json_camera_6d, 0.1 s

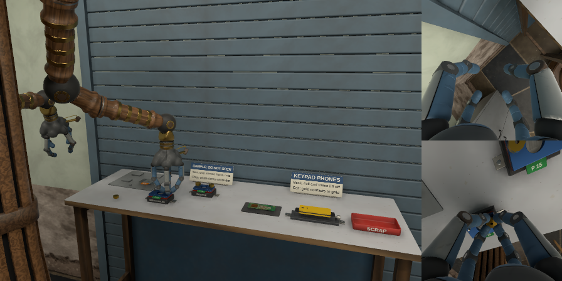R -182 206 1386, 0 97 23, 7 23 -97, 17, tips 0 -19 179, 18 -1 179, 0 18 178, -18 0 178. L -741 34 1611, -5 77 64, 95 24 -21, 80, tips 0 50 179, 50 0 179, 0 -49 179, -50 0 178. Base. Camera 571, 0 -97 -23
{"right": {"position": [-0.182, 0.206, 1.386], "rotation": [0.998, -0.011, 0.064, 0.065, 0.230, -0.971], "gripper": 0.017, "thumb": [0.000, -0.019, 0.179], "index": [0.018, -0.001, 0.179], "middle": [0.000, 0.018, 0.178], "ring": [-0.018, 0.000, 0.178]}, "left": {"position": [-0.741, 0.034, 1.611], "rotation": [0.317, -0.597, 0.737, 0.947, 0.239, -0.214], "gripper": 0.080, "thumb": [0.000, 0.050, 0.179], "index": [0.050, 0.000, 0.179], "middle": [0.000, -0.049, 0.179], "ring": [-0.050, 0.000, 0.178]}, "base": [0.000, 0.000, 0.000]}

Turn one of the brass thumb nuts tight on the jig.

{"right": {"position": [-0.182, 0.204, 1.386], "rotation": [0.929, 0.089, -0.360, -0.371, 0.214, -0.904], "gripper": 0.002, "thumb": [0.000, -0.003, 0.170], "index": [-0.004, 0.000, 0.166], "middle": [-0.002, -0.004, 0.166], "ring": [0.004, -0.001, 0.165]}, "left": {"position": [-0.741, 0.034, 1.611], "rotation": [0.317, -0.597, 0.737, 0.947, 0.238, -0.214], "gripper": 0.080, "thumb": [0.000, 0.050, 0.179], "index": [0.051, 0.000, 0.179], "middle": [0.000, -0.050, 0.179], "ring": [-0.049, 0.000, 0.179]}, "base": [0.000, 0.000, 0.000]}
